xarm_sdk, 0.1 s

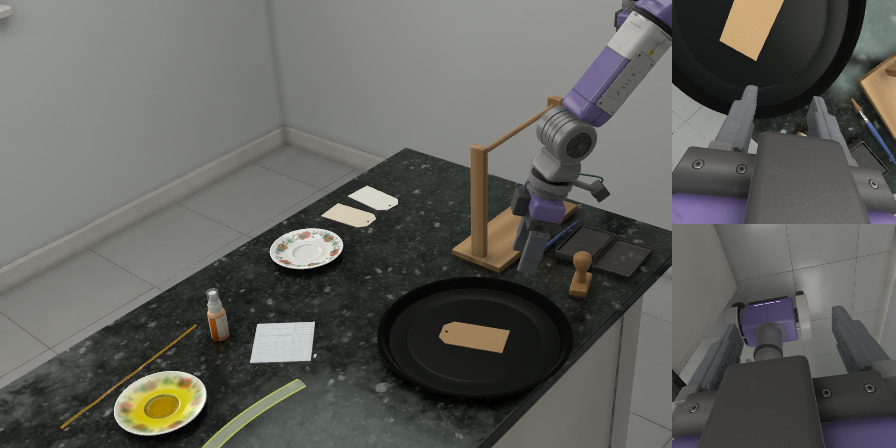R 484 -174 164, 0 0 -100, 0 -100 0, 94. L 276 597 126, 19 16 -97, 64 -76 0, 54. Camera -373 1650 940, 62 -60 -51, -73 -68 -9
right.set_servo_cartesian([484.4, -173.6, 163.6, 180.0, 0.0, 0.0])
right.set_gripper_position(850)
left.set_servo_cartesian([276.5, 597.5, 125.8, 179.7, -14.5, 40.2])
left.set_gripper_position(486)

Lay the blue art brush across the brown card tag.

right.set_servo_cartesian([484.4, -173.6, 163.7, 180.0, 0.0, 0.0])
left.set_servo_cartesian([286.9, 559.4, 136.1, 179.2, -11.9, 49.2])
left.set_gripper_position(425)
